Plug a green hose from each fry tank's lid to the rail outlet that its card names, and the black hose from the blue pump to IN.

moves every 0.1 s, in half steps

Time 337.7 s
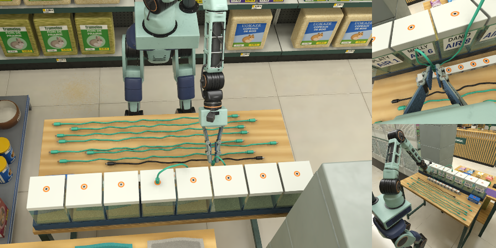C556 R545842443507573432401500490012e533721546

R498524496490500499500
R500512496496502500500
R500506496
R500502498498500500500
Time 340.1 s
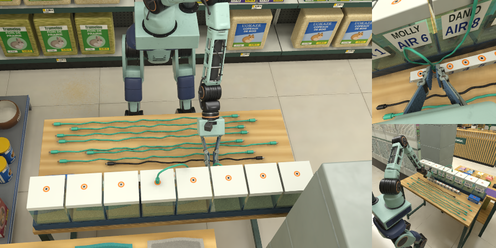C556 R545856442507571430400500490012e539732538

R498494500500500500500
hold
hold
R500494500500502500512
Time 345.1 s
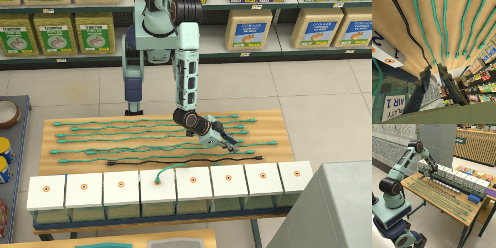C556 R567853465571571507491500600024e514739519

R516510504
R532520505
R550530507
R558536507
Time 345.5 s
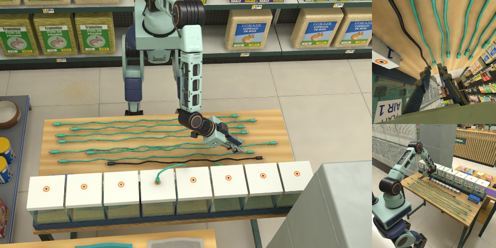C556 R571856466571571507491500600024e517742519

R553538509
R542538506
R524532502e521526494
R510526501
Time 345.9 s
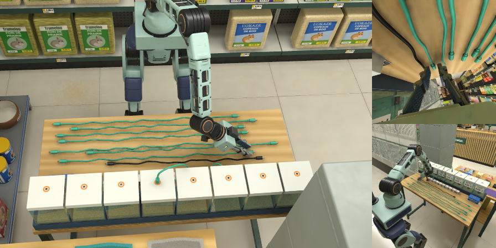C556 R582865467571571507490500600024e522748517

R502514500
hold
hold
R498506502500500502490
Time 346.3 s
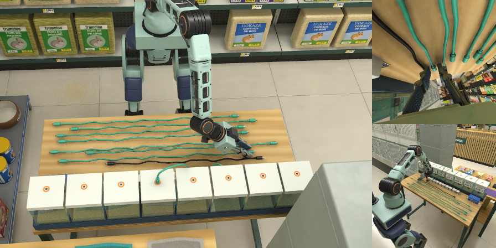C556 R582866467571570507490500600024e523749517

R500506502500500502490
R498506500500500502490
R498506498500500500486
hold
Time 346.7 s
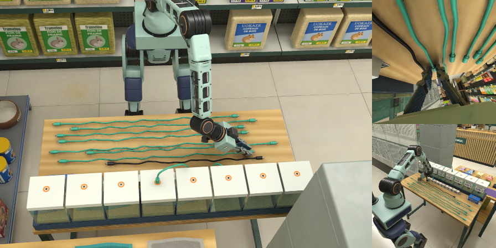C556 R582866468571570507490500600014e523749517

hold
R498506500500500502500
hold
hold
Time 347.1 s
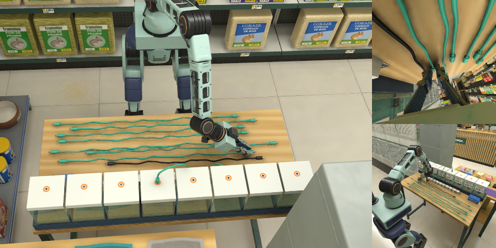C556 R583866467571570507490500600012e523749517

hold
hold
hold
R498486500
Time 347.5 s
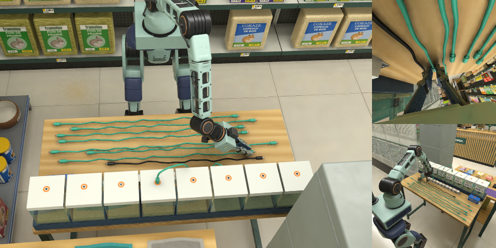C556 R582866467571570507490500600012e523749517

R498462500
R498430498496496504500
R494416495491492507500
R489430493487486513500
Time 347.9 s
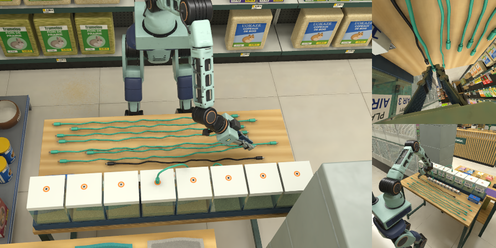C556 R581852467568573506487505599012e522739522

R483458492480480516500
R481472488478478518500
R481474490478478520500
R481474488476478520500
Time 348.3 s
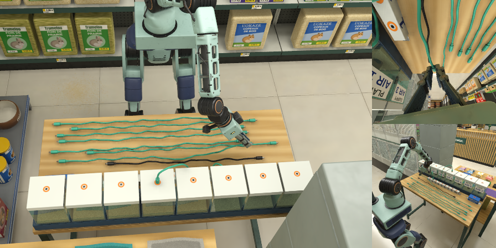C556 R578846465557582504472516595012e525732528

R481474488476478520500
R481474490476480520500
R481474488476480520500
R481474490476478520500
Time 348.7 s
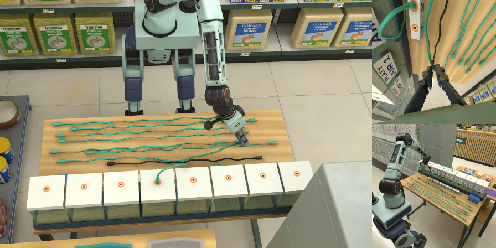C556 R573839462543590495452528583012e527726535

R481476490478478520500
R481474490476478520500
R483474490476478520500
R483472488476480520500
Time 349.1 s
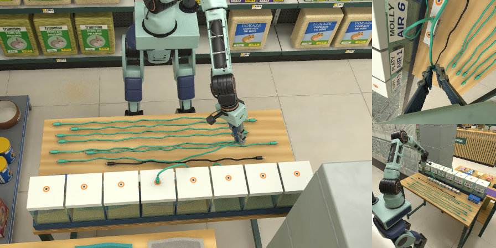C556 R569834460533593486437533570012e529722542

R481474488478480520500
R481474488478478520500
R481474488476478520500
R481474490476480520500
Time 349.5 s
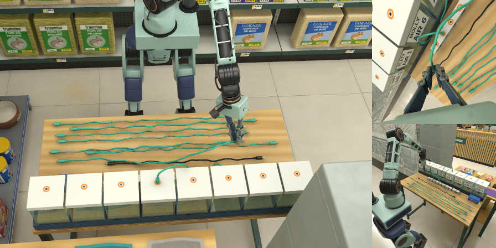C556 R565828458521594472420533551012e531718549

R481474490476478520500
R483474490476478520500
R481472488476478520500
R483472488478480518500
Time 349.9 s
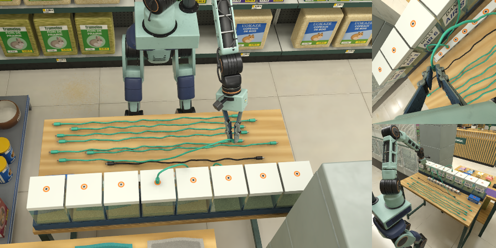C556 R560822455513590459409528531012e531714556

R481474488478480520500
R481474488476480520500
R483474490476478520500
R483472490476478520500
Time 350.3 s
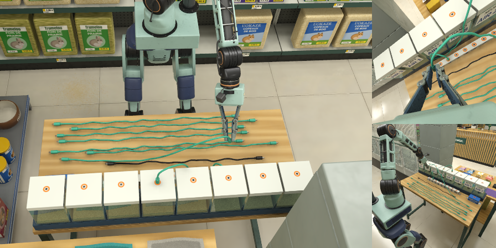C556 R557816453508583445402517512012e532711562

R483472488476480520500
R483474484476480520500
R484474474476480518500
R489480445481484514500
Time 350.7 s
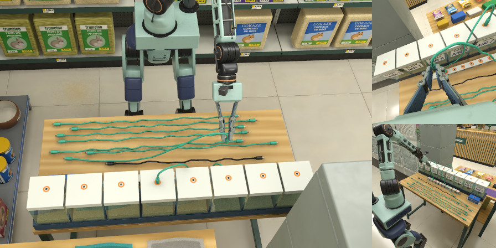C556 R553811449507575434400506496012e533710567

R498490413487488511500
R504500394493494507500
R508504396498498502500
R509504410
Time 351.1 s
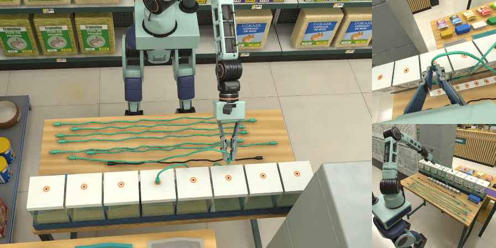C556 R554810429506571430400499491012e534717553

R506504432
R504508460
R504512484
R500508496
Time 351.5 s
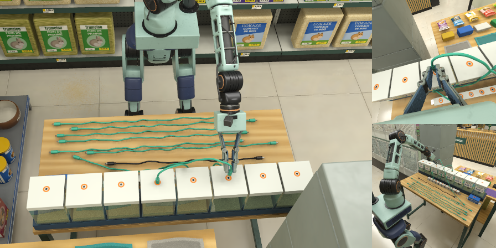C556 R555812419506571430400500491012e533722544

R502504500
hold
R500502500
hold
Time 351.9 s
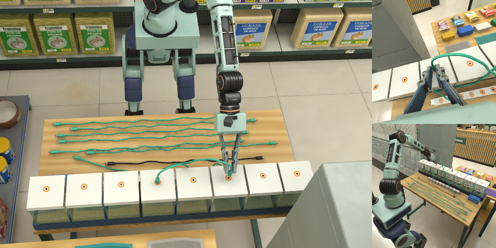C556 R555813419507571430400500491012e534722544

R500500500
R500502500
R500510502
R500520502
R500520500
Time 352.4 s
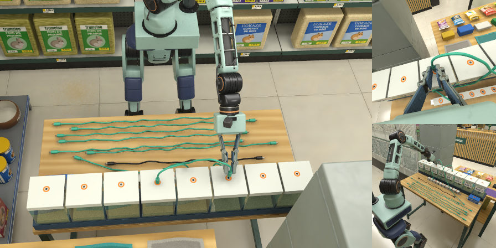C556 R555815419507571430400500491012e534723544

R500516500
R498520502502500500500
R500530502506500501500
R500542504508500503500
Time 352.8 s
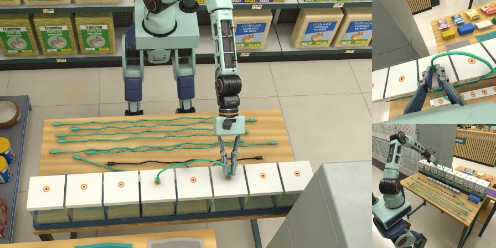C556 R555817419507570429400500491012e534724542

R500552504510500503500
R499560506512500503500
R499558506
R499558506514500503500
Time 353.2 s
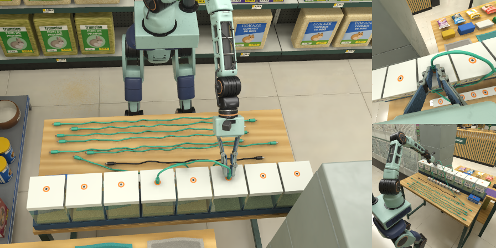C556 R555818419507570429400500490012e535725541

R499554506
R500538504512500503500
R500518504508500503500
R500508502504500500500
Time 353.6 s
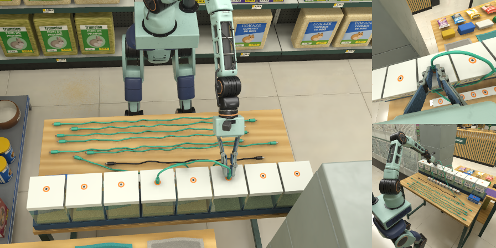C556 R555818419507571430400500490012e534725542

R500498502500500500500
R500496502
hold
hold
R500496502500500500512
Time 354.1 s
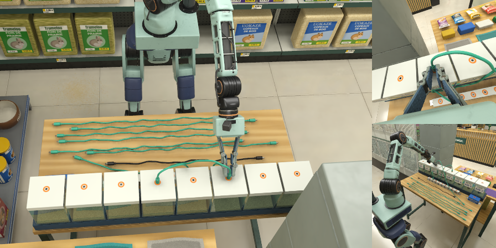C556 R555818419507571430400500490012e534725542

hold
hold
hold
R499500510
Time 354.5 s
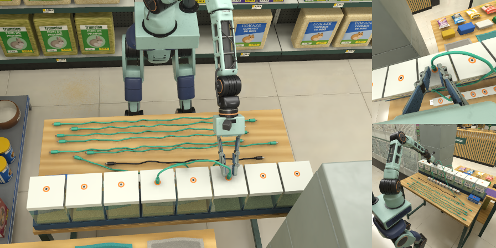C556 R555818419507571430400500490024e534724543

R497496528502500502500
R495490556502498502500
R492484582504496502500
R489482599504496504500
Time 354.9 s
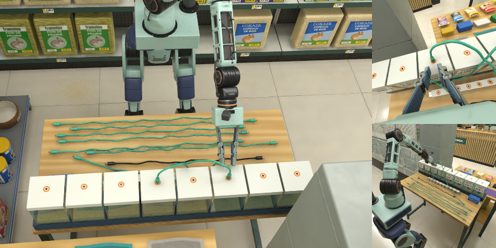C556 R553816430507572431401499489024e534718551

R490480606506498505500
R486484605507496507500
R478486604509494509500
R461494589513492511500
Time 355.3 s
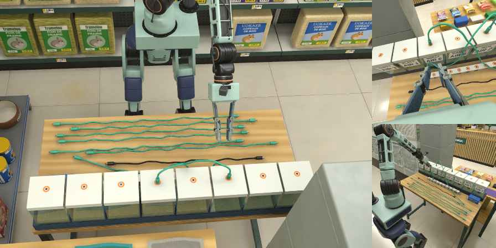C556 R551813450507574433401496486024e530708568

R442504563520486518500
R425512531524482522500
R420516513526482523500e450490471
R423518505526482523500e465498467
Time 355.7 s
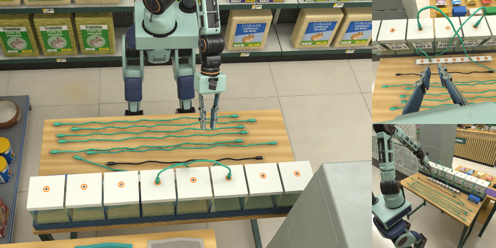C556 R536814462502585447405485472024e519703568

R421520503526480523500e473504465
R419520502524480522500
R421518503524480520500
R423518503524482520500
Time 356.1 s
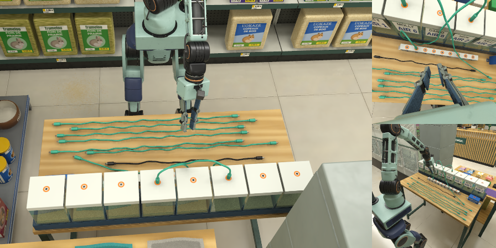C556 R518818463494593463414477454024e514704561

R421520503524482522500
R423518503524480522500
R419518502524480522500
R421518503522482522500
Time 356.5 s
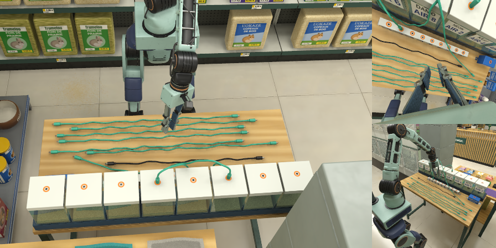C556 R503822464485596478425474440024e512708552

R423520503522482522500
R422522501524482522500
R420524496524480522500
R418528492522480522500
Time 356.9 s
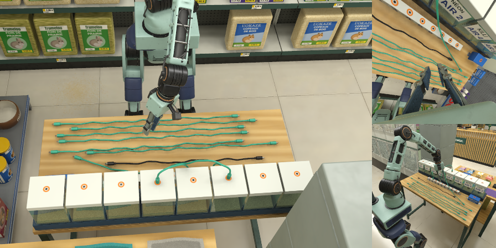C556 R484827464469595494441476423024e512714542

R419532488522482522500e509544447
R415538482522480524500
R418542476522480522500
R414546472522482522500
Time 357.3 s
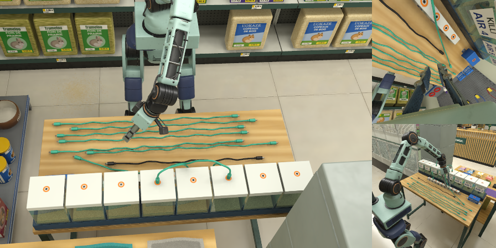C556 R466834460455589504456482412024e512725530

R413552466522480522500
R413556464522480522500
R415556462522480522500
R423550465520482520500
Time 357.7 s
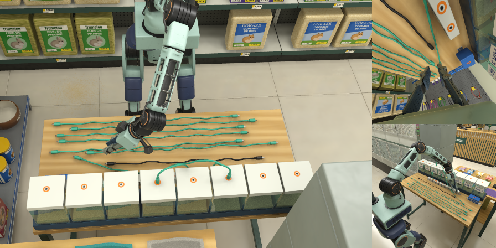C556 R447846453440579512471493404024e509743515

R437542470516484518500
R452530477511488513500
R473518485505492507500
R487508493502496504500
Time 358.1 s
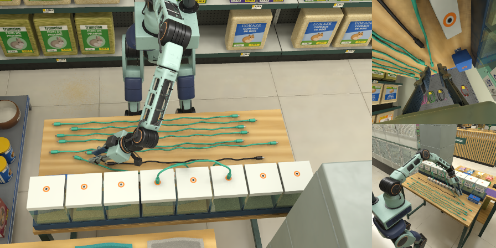C556 R436853448432572514480500402024e505756509

R494504497
hold
hold
R500500498
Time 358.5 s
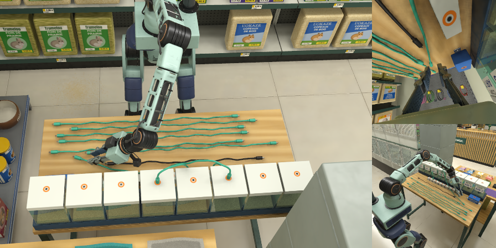C556 R435853447431571514480500402024e506757509

hold
hold
R485508507500502500500
R468518515500504500500
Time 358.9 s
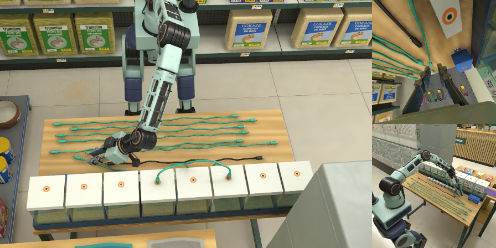C556 R433855448431571514480500402024e505757508

R452530522500508500500
R445534525500508500500
R450538523500508500500
R458536520500506500500
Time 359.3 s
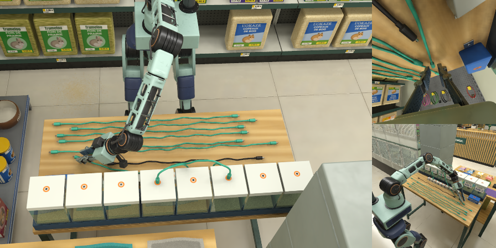C556 R422862453432571519474500404024e499761506

R477534510
R492526503
R500514500
hold
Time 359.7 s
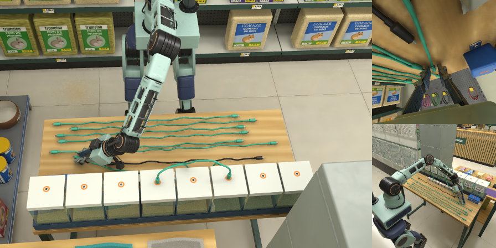C556 R420866454432571519473500404024e497765505

hold
R502506500500500500490
R502506500500500500490
R502506500500500498490
R500506498500500498484
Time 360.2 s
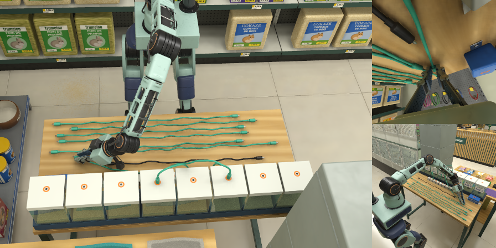C556 R420866454432570519473500404014e497765505

hold
hold
hold
hold
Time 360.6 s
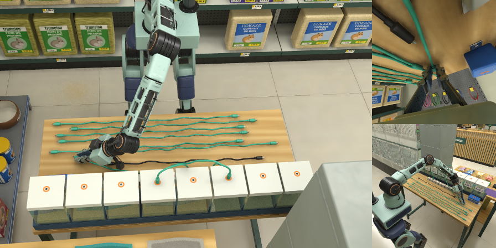C556 R420866454432571519473500404013e497765505

hold
hold
R502486498
R502464498
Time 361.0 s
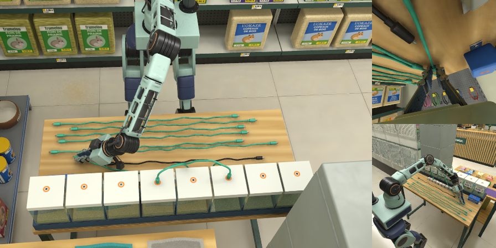C556 R420866454432571519473500404012e497764506

R508432497496506498500e509454515
R516416498491510493500
R527424494485516487500
R531440493482522482500
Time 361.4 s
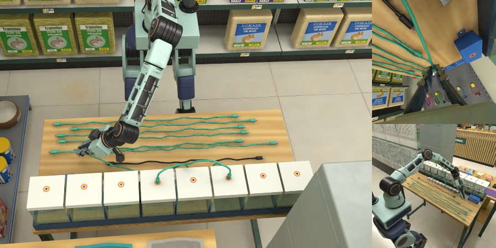C556 R423852453436574518469496405012e498752510

R533450491480524482500
R537448491480524482500
R537448493478524480500
R537450493478524480500
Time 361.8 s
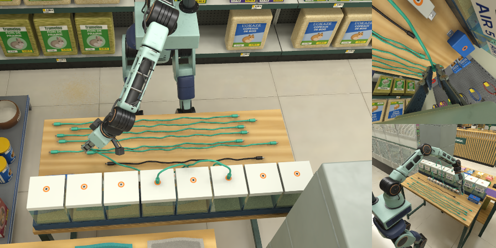C556 R431839452451586515449486415012e494740515

R537448491480524482500
R537448491480524482500
R537450491478522480500
R537452491478522480500
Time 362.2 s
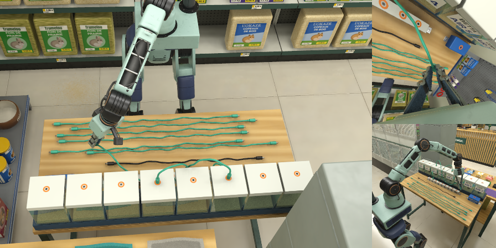C556 R439828450466594507433481428012e492730522

R541454492480524482500
R547462490480524482500
R553468489478522480500
R559474492478522480500
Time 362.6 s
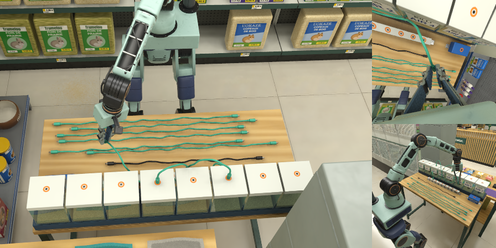C556 R448820448478597498421481442012e492722529

R565480490480524482500
R573488489480524482500
R577494489478522480500
R581500490478522480500
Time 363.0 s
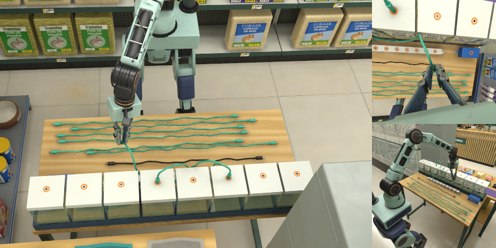C556 R465816446492598482409485462012e494715536

R585504490478522482500
R589508488478522482500e527480529
R585512490478522482500
R580520487476520482500
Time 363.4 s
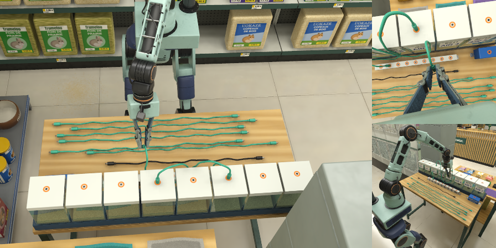C556 R484818443500594466402493480012e499711543

R563540488471516483500
R545556488469512487500
R523558490473506491500
R507556491476502496500
